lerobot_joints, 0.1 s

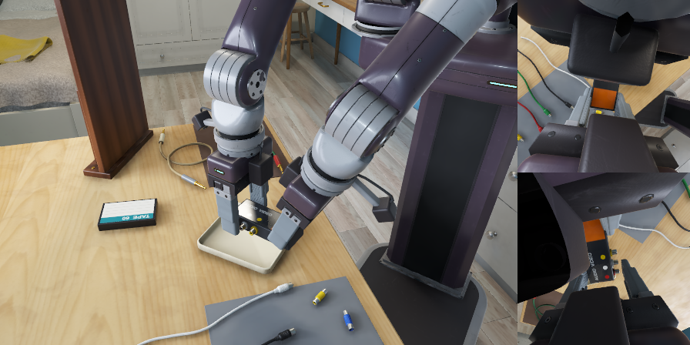R joints 1 51 20 66 0 45 -90, 548 -194 122, -4 0 -100, 100 0 -4, 63. L joints -24 60 19 53 32 43 -89, 541 -117 121, 0 -40 -92, -100 0 0, 43. Torso joints 723. Camera 949 126 538, -67 -49 -56, -58 81 -1
{"right_j1.pos": 0.5, "right_j2.pos": 51.5, "right_j3.pos": 20.0, "right_j4.pos": 66.2, "right_j5.pos": 0.1, "right_j6.pos": 44.5, "right_j7.pos": -90.5, "right_grip.pos": 67, "left_j1.pos": -24.2, "left_j2.pos": 60.3, "left_j3.pos": 18.8, "left_j4.pos": 52.6, "left_j5.pos": 32.4, "left_j6.pos": 43.0, "left_j7.pos": -88.9, "left_grip.pos": 46, "t1.pos": 723.2}

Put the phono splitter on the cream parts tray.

{"right_j1.pos": 0.5, "right_j2.pos": 51.6, "right_j3.pos": 19.9, "right_j4.pos": 66.0, "right_j5.pos": 0.2, "right_j6.pos": 44.8, "right_j7.pos": -90.5, "right_grip.pos": 76, "left_j1.pos": -24.2, "left_j2.pos": 60.4, "left_j3.pos": 18.7, "left_j4.pos": 52.4, "left_j5.pos": 32.3, "left_j6.pos": 43.1, "left_j7.pos": -88.8, "left_grip.pos": 35, "t1.pos": 723.2}
